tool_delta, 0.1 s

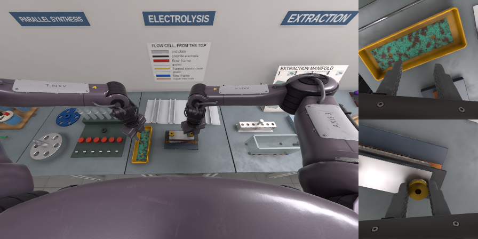R 68 600 289, 0 100 0, 95 0 31, 29. L -207 575 274, 0 100 0, 46 0 89, 46. Base. Head 0 57. Camera 1545, 0 84 54, 100 0 0

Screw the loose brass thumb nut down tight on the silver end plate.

R500500500500500500515 L500500500 B500500500 E500499
